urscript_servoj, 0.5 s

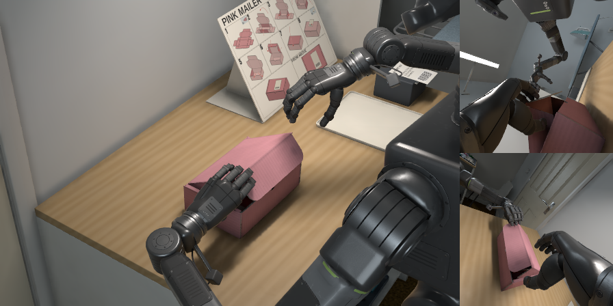R joints 55 64 -46 128 83 -47 -6, 421 -128 196, 21 29 -93, 46 81 36, 68, tips 15 5 124, 21 88 125, 4 89 125, -13 89 122, -28 91 109. L joints 22 33 -22 91 138 -69 -123, 436 86 117, 36 -88 -31, 44 45 -78, 48, tips 14 -16 124, 21 -77 125, 4 -81 126, -12 -74 122, -28 -75 109. Torso joints 239. Base. Camera -302 944 1044, 54 -60 -59, -75 -67 0
servoj([0.9625, 1.1105, -0.8070, 2.2278, 1.4558, -0.8237, -0.0993]) # right
rq_move(75) # right
set_thumb([0.015, 0.005, 0.124]) # right
set_index([0.021, 0.088, 0.125]) # right
set_middle([0.004, 0.089, 0.125]) # right
set_ring([-0.013, 0.089, 0.122]) # right
set_little([-0.028, 0.091, 0.109]) # right
servoj([0.3868, 0.5696, -0.3810, 1.5882, 2.4049, -1.2121, -2.1548]) # left
rq_move(127) # left
set_thumb([0.014, -0.016, 0.124]) # left
set_index([0.021, -0.077, 0.125]) # left
set_middle([0.004, -0.081, 0.126]) # left
set_ring([-0.012, -0.074, 0.122]) # left
set_little([-0.028, -0.075, 0.109]) # left
set_torso([0.239])
set_base([0.000, 0.000, 0.0000])

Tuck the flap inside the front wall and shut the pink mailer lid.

servoj([1.0682, 0.9211, -0.8888, 2.2868, 0.9928, -1.1139, 0.4879]) # right
rq_move(74) # right
servoj([0.3880, 0.5679, -0.3821, 1.5859, 2.4045, -1.2130, -2.1554]) # left
rq_move(130) # left
set_thumb([0.015, -0.016, 0.124]) # left
set_middle([0.004, -0.080, 0.125]) # left
set_ring([-0.012, -0.073, 0.122]) # left
set_base([0.000, 0.000, -0.0002])
